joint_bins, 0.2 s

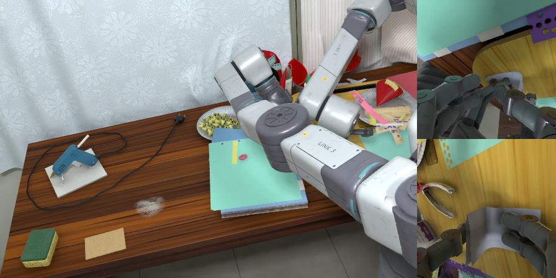R joints 106 34 -116 120 -117 98 151, 432 -207 57, 27 -50 -83, -40 72 -56, 30, tips 0 -24 146, 12 24 146, -12 24 146. L joints 88 -20 -87 22 -80 108 -37, 500 -151 99, -59 5 -81, 10 -99 -13, 13, tips 0 16 146, 12 -15 146, -12 -15 146. Torso joints 177. Camera 24 723 917, 53 -58 -62, -80 -58 -14

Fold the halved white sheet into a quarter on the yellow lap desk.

129 152 134 130 137 105 107 77 128 128 128 128 129 128 128 128 128 128 128 128 128 128 128 128 28 128 128 128 128 128 128 128 128 128 128
